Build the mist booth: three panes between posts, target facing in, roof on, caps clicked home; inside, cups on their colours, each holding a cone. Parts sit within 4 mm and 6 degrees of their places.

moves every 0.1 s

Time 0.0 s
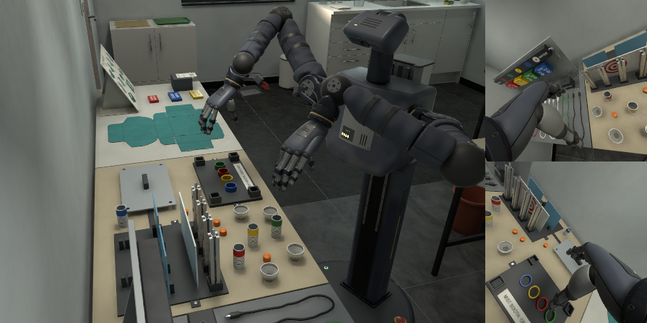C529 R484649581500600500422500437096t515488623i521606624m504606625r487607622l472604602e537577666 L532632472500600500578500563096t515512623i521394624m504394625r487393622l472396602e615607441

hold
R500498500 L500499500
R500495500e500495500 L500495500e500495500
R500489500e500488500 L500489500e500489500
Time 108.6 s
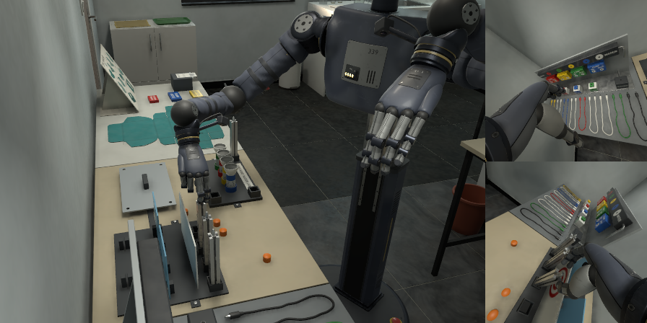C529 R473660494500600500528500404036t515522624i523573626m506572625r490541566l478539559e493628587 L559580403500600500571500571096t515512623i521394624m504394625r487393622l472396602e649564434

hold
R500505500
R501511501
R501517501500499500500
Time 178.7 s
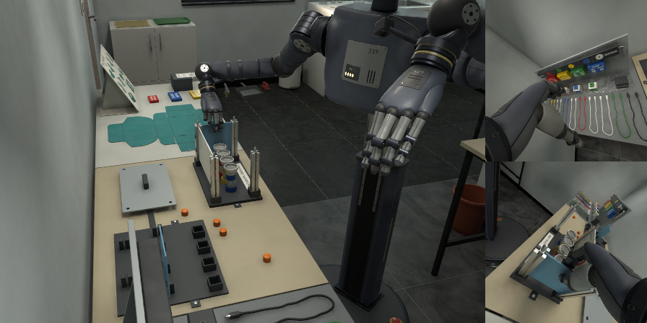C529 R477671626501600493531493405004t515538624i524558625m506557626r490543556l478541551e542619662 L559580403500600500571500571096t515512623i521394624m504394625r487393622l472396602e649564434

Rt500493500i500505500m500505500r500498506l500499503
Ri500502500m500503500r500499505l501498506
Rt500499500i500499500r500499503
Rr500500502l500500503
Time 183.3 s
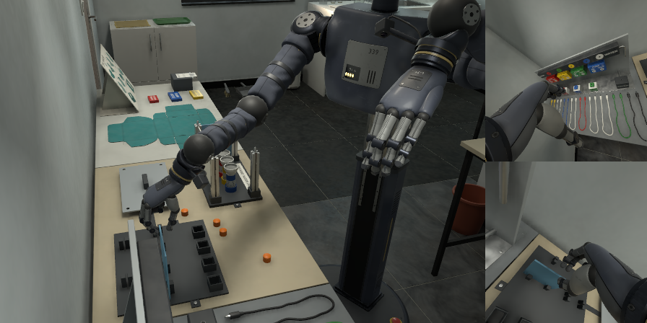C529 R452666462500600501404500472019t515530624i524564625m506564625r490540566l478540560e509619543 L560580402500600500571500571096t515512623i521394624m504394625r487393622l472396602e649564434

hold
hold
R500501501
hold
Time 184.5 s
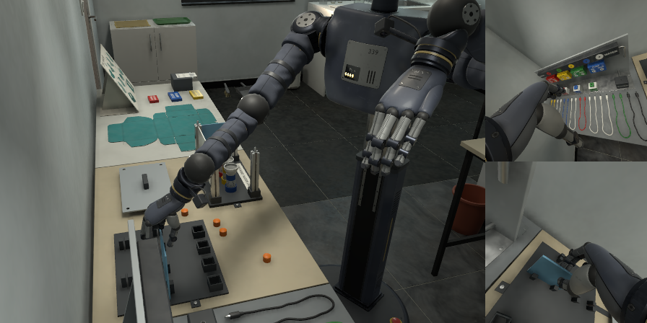C529 R452677462500600500404500472019t515530624i524564625m506564625r490540566l478540560e509618542 L559580402500600500571500571096t515512623i521394624m504394625r487393622l472396602e649564434

hold
hold
Rt500504500i500497500m500496500
Rt500505500i500496500m500495500
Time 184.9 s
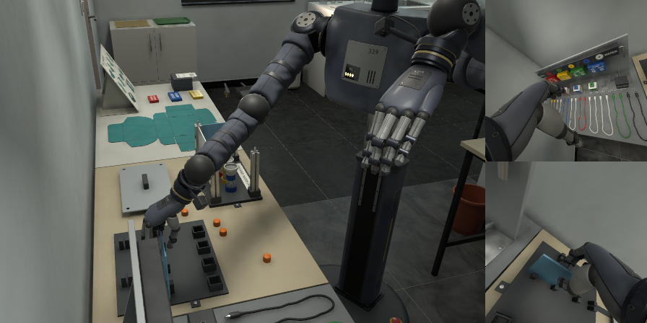C529 R452678462500600500404500472016t515532624i524563625m506562625r490540566l478540560e510618541 L560580402500600500571500571096t515512623i521394624m504394625r487393622l472396602e649564434

Rm500495500
Rt500504500i500496500m500495500
Rt500503500i500496500m500495500
Rt500504500i500496500m500495500
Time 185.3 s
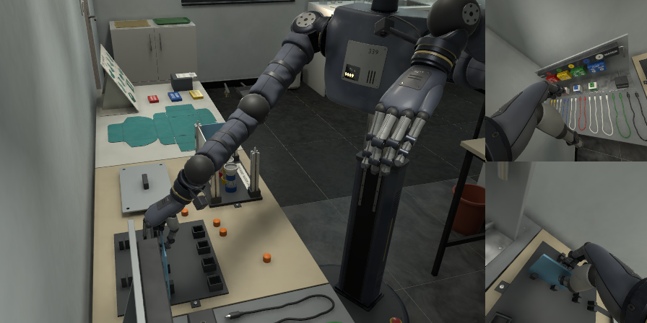C529 R452678462500600500404500472005t515536624i524558625m506556626r490540566l478540560e510618541 L560580402500600500571500571096t515512623i521394624m504394625r487393622l472396602e649564434

Rt500504500i500496500m500495500
Rt500504500i500496500m500495500
Rt500499500i500495500m500500499
R500500500t500501500m500498499
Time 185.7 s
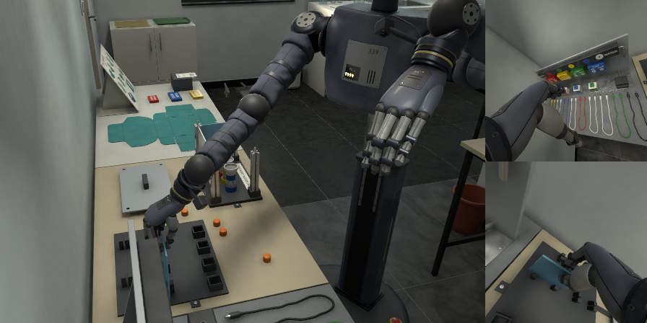C529 R452678462500600500404500472002t515536625i524553626m507554626r490540566l478540560e510618541 L560580402500600500571500571096t515512623i521394624m504394625r487393622l472396602e649564434

Rt502522491i498492496m499488494r500500499l501500499
Rt506542477i496483491m498479488r500500497l501500497
Rt509552462i494476485m497474481
Rt509550463r500500497
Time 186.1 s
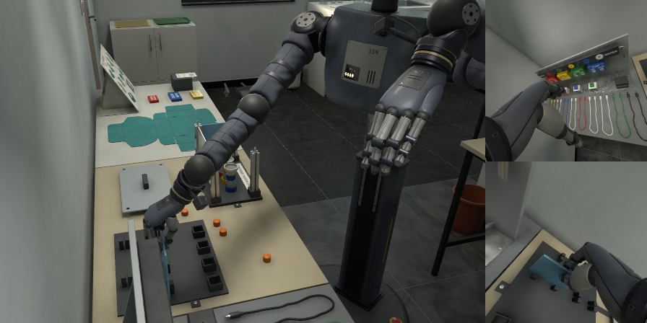C529 R452678462500600500404500472000t515540624i520552624m506552625r490540563l479540557e510618541 L559580402500600500571500571096t515512623i521394624m504394625r487393622l472396602e649564434

Rm497473481r500500497l500500498
Rt509549464l500500498
Rr500500497l500500498
Rr500500497l500501498
hold
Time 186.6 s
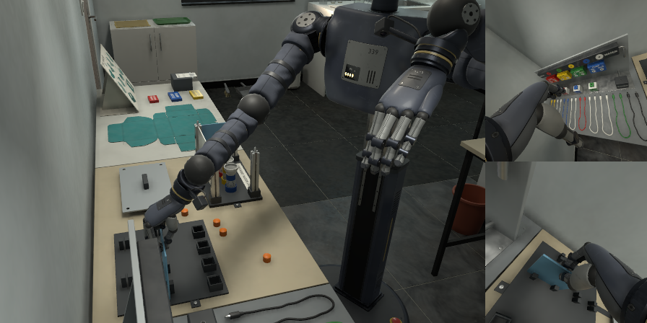C529 R451678462500600500404500472000t516540624i523552625m507552625r491540559l479540554e510618541 L559580402500600500571500571096t515512623i521394624m504394625r487393622l472396602e649564434

Rr500501498l500501498
R501499499
hold
Rt508549464r499501499l500501498
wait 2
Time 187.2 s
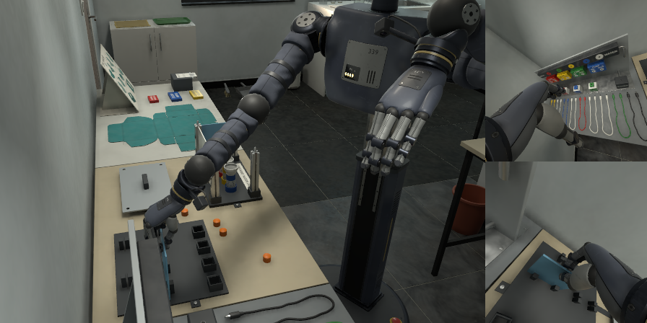C529 R452678461500600500404500472000t516540624i523552625m507552625r490541557l478542551e510618541 L559580402500600500571500571096t515512623i521394624m504394625r487393622l472396602e649564434

R500491500r500501499
R500482500
R500475501
R501471504500499500500
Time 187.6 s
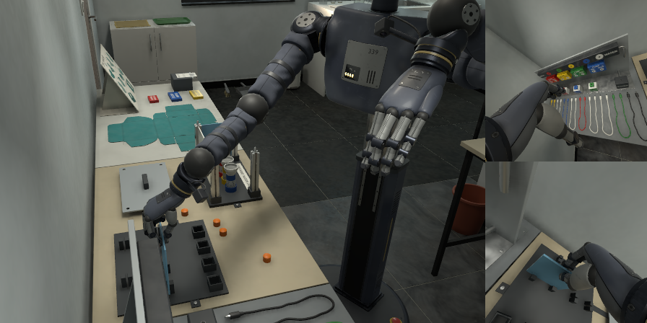C529 R452671461500600500404500472000t516540624i523552625m507552625r490542556l478542551e508618543 L559580402500600500571500571096t515512623i521394624m504394625r487393622l472396602e649564434

R506470513500494500500
R511471524500489500500
R514472534500485500500
R517474540500482500500e484519552
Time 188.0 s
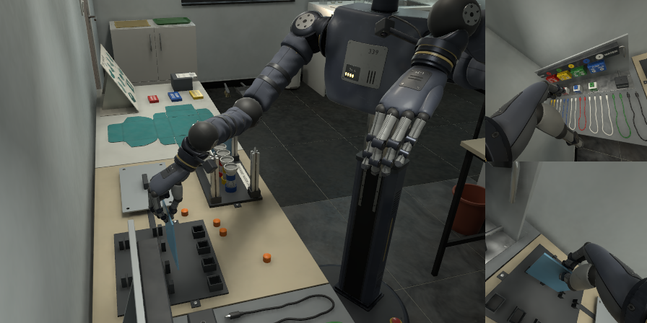C529 R456658470499600500409499458000t516540624i523552625m507552625r490542556l478542551e504627556 L560580402500600500571500571096t515512623i521394624m504394625r487393622l472396602e649564434

R519476542500481500500e483513553
R519478542500481500500
R519479542500481500500t507548465i495477487r500501500
R519480541500481500500
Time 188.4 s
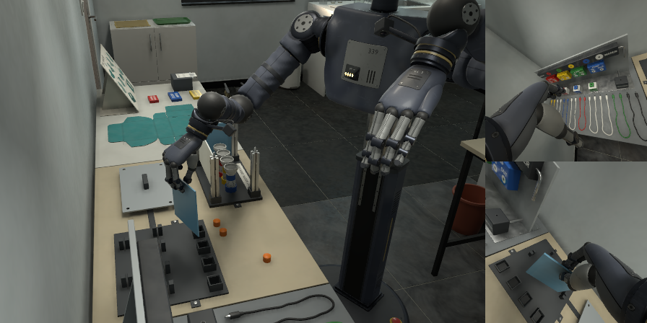C529 R464648489498600499424498435000t516540624i523552625m507552625r490542556l478542551e498632579 L559580402500600500571500571096t515512623i521394624m504394625r487393622l472396602e649564434

R519481541500481499500
R519481542500481499500
R518482542499481500500
R518482541499481500500
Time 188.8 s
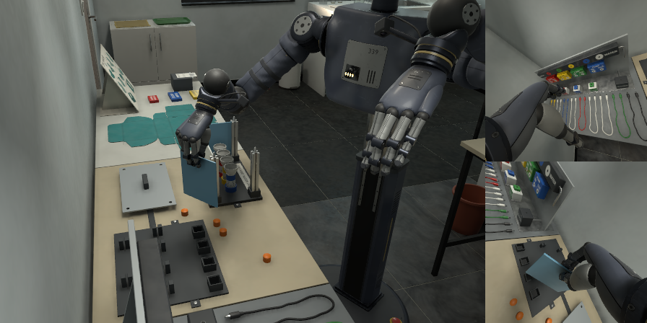C529 R472640507498600497446497416000t516540624i523552625m507552625r490543556l478542551e496631599 L559580402500600500571500571096t515512623i521394624m504394625r487393622l472396602e649564434

R518483541500482500500
R518484541500482499500
R518484541500481499500
R518484541499481499500m497473480
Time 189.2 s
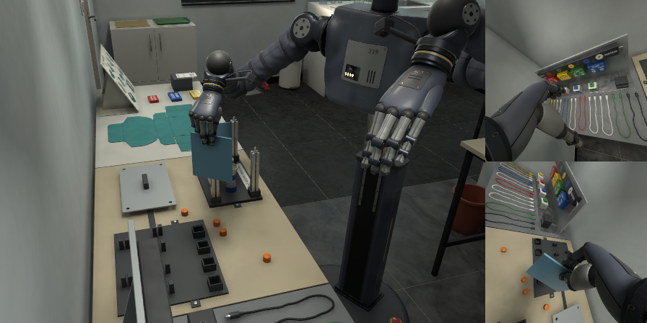C529 R480633525498600496472496404000t516540624i523552625m507552625r490543556l478542551e495625619 L559580402500600500571500571096t515512623i521394624m504394625r487393622l472396602e649564434

R518485542499481499500
R518486542499481499500
R518487541499481500500e516484539
R518488540500482500500e520493531
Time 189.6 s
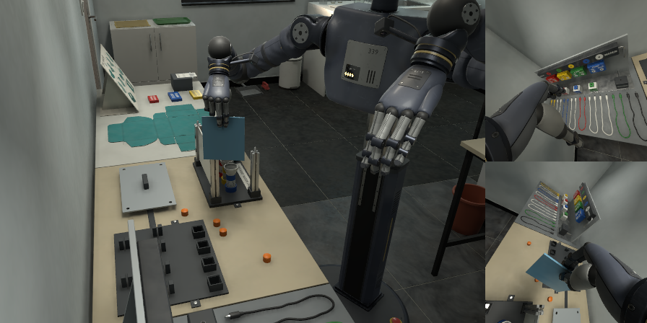C529 R488627543499600495500495400000t516540624i523552625m506552625r490543556l478542551e500617638 L559580403500600500571500571096t515512623i521394624m504394625r487393622l472396602e649564434

R517491540500482499500
R516495538499483499500
R512501529499487499500
R508507519500491499500
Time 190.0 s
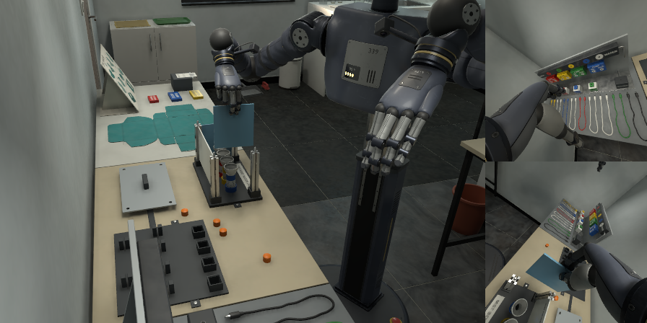C529 R495625559501600493524493403000t516540624i523552625m506552625r490543556l478542551e511619647 L560580403500600500571500571096t515512623i521394624m504394625r487393622l472396602e649564434

R503506510
R500503503
hold
hold
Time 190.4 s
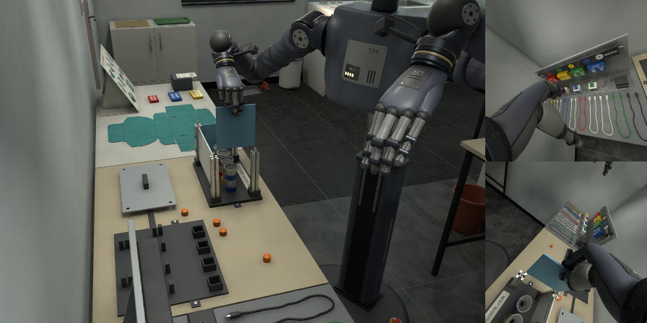C529 R496627561502600494528494404000t516540624i523552625m506552625r490543556l478542551e514621648 L559580402500600500571500571096t515512623i521394624m504394625r487393622l472396602e649564434

Rt506548465i495478487
hold
hold
R501501500500499502500
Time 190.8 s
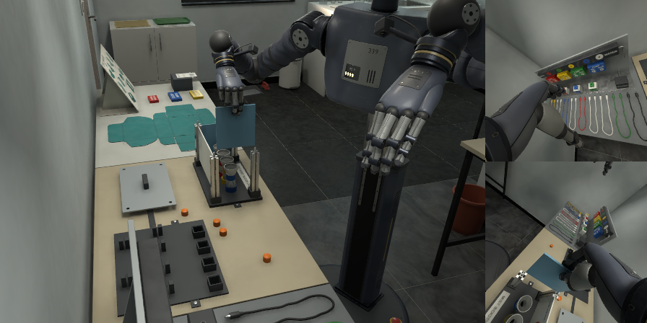C529 R496627561501600494528494404000t515541624i523553625m506552625r490543556l478542551e513621648 L559580403500600500571500571096t515512623i521394624m504394625r487393622l472396602e649564434

R502503500500498504500
R503505501500497505500
R503506501500498505500
R502508501500499503500
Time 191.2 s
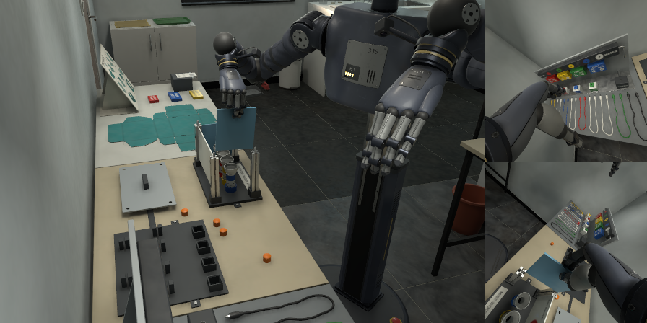C529 R497630562495600494531496405000t515541624i523553625m506552625r490543556l478542551e516622648 L560580402500600500571500571096t515512623i521394624m504394625r487393622l472396602e649564434

R501509500
R501507500
Rt506547466i495477487m497472479
R500500500
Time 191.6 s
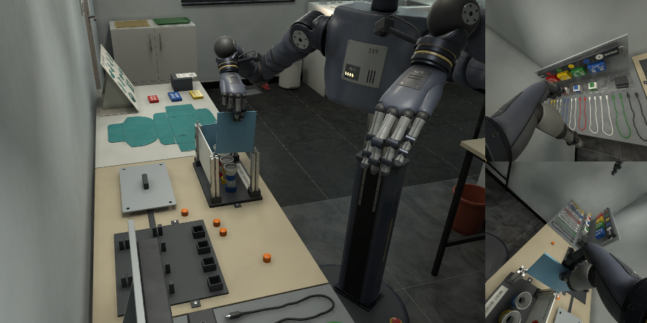C529 R497632562495600494531496405000t515540624i523553625m506552625r490543556l478542551e518623649 L559580402500600500571500571096t515512623i521394624m504394625r487393622l472396602e649564434

hold
hold
R500501500500499500500
R500504501
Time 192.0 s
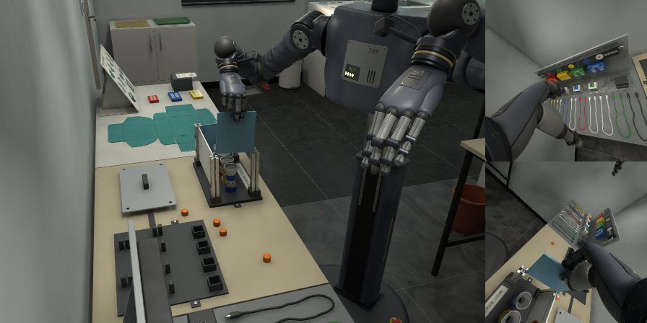C529 R497633562494600494532496405000t515540624i523553625m506552625r490543556l478542551e518623649 L559580402500600500571500571096t515512623i521394624m504394625r487393622l472396602e649564434

R502505501499499500500
R503505501
R503503501
hold
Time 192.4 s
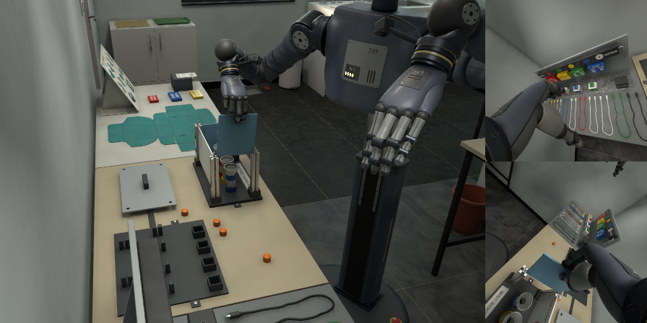C529 R498634562495600493533495406000t515540624i523553625m506552625r490543556l478542551e520624649 L560580403500600500571500571096t515512623i521394624m504394625r487393622l472396602e649564434

hold
hold
hold
R498500499501500498500
R496501499502501496500
